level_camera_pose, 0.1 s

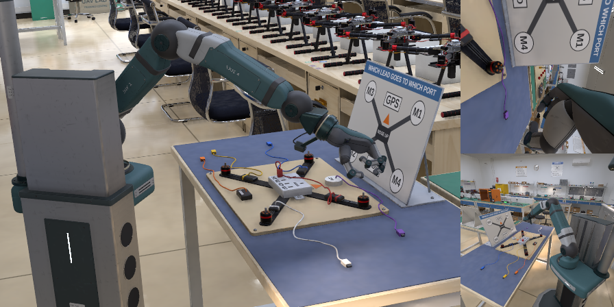R 287 583 1609, 25 69 -68, 95 -3 32, 13, tips 17 27 107, 17 67 108, 6 43 74. Base. Camera 705, -2 30 95, 100 6 0
R572646652525569432595497532013t500500500i500500500m500500500 B500500500

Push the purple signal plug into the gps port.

R572646653525569432595497532012i501500500m500500499 B515500489
